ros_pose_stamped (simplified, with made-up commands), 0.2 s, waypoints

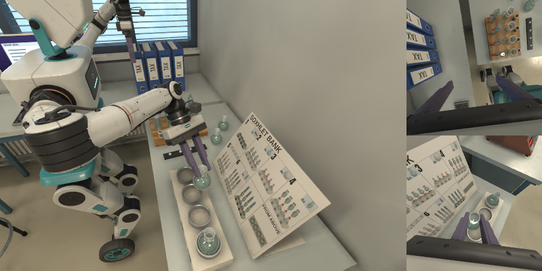R 452 -430 202, 24 -52 -82, -91 -41 0, 31. L 300 299 352, 0 0 -100, 0 -100 0, 128. Base. Camera 322 -805 672, 25 73 -63, 95 -31 2
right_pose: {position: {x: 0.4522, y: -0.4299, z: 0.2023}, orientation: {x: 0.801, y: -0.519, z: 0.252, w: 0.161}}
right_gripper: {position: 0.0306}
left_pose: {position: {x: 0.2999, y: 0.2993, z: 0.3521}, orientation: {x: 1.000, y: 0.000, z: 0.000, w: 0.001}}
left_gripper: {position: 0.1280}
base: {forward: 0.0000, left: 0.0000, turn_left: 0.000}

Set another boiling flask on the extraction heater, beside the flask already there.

right_pose: {position: {x: 0.4331, y: -0.4758, z: 0.1873}, orientation: {x: 0.770, y: -0.564, z: 0.243, w: 0.175}}
right_gripper: {position: 0.0001}
left_pose: {position: {x: 0.2998, y: 0.2993, z: 0.3521}, orientation: {x: 1.000, y: 0.001, z: 0.000, w: 0.000}}
base: {forward: -0.0003, left: 0.0000, turn_left: 0.000}
